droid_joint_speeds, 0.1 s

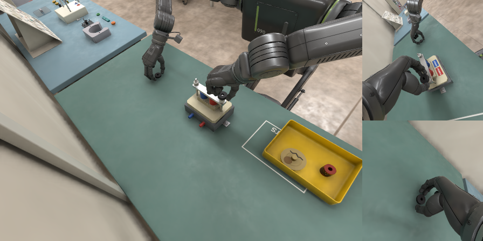R joints 119 77 -114 126 -121 60 -121, 471 -315 15, 0 0 -100, 100 0 0, 37, tips 15 21 125, 24 73 125, 7 72 125, -10 40 66, -22 39 59. L joints 144 31 -129 100 -25 46 128, 470 55 148, 1 0 -100, -6 100 0, 26, tips 15 -25 125, 24 -65 126, 7 -67 125, -10 -40 66, -22 -39 59. Torso joints 177. Base. Camera 795 287 606, -31 -47 -83, -71 69 -13

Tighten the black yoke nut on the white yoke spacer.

[0.00, 0.00, 0.00, -0.01, 0.00, 0.00, 0.00, 0.61, 0.000, 0.000, 0.000, 0.000, 0.000, 0.000, 0.000, 0.000, 0.000, 0.000, 0.000, 0.000, 0.000, 0.000, 0.000, -0.53, -0.10, 0.51, -0.58, 0.08, 0.97, -1.10, 0.91, 0.004, -0.020, -0.005, -0.005, 0.010, -0.007, -0.004, 0.011, -0.004, 0.000, 0.000, -0.015, 0.003, 0.001, -0.015, 0.000, 0.000, 0.000, 0.00]
